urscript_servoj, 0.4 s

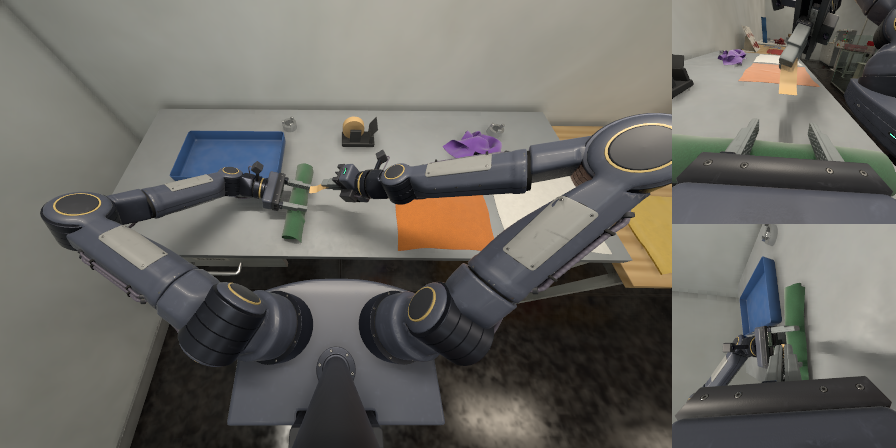R joints 29 38 54 129 30 -8 -11, 425 25 972, 41 74 -54, -5 -57 -82, 2. L joints 54 64 51 101 8 53 64, 430 96 897, -9 -97 -24, -100 9 0, 70. Torso joints 495. Base. Head 0 63. Camera 36 0 1489, 45 0 -89, 0 -100 0
servoj([0.5048, 0.6672, 0.9355, 2.2476, 0.5156, -0.1414, -0.1911]) # right
rq_move(251) # right
servoj([0.9507, 1.1100, 0.8830, 1.7654, 0.1483, 0.9328, 1.1190]) # left
rq_move(92) # left
set_torso([0.495])
set_base([0.000, 0.000, 0.0000])
set_head([-0.0016, 1.1001])

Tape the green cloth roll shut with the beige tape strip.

servoj([0.5058, 0.6674, 0.9368, 2.2475, 0.5153, -0.1414, -0.1908]) # right
rq_move(255) # right
servoj([0.9665, 1.0990, 0.8809, 1.7522, 0.1486, 0.9654, 1.1145]) # left
set_base([0.000, 0.000, 0.0002])
